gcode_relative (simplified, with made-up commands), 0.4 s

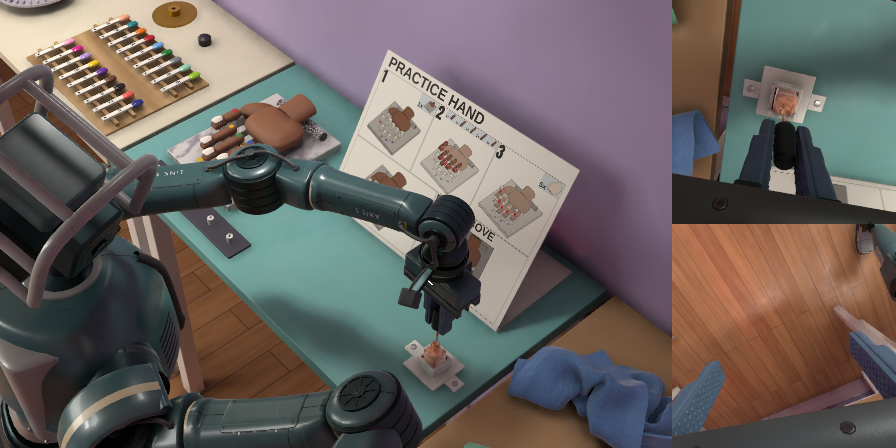R 57 -589 950, 0 0 -100, 0 100 0, 110. L 518 -125 895, 0 1 -100, -26 97 1, 18. Base. Camera 32 -912 2045, 27 65 -72, 91 -41 -3

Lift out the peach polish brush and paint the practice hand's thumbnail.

T2 G91 G1 X-0.7 Y1.4 Z-14.1 A0.0 B0.0 C0.0 S7.8
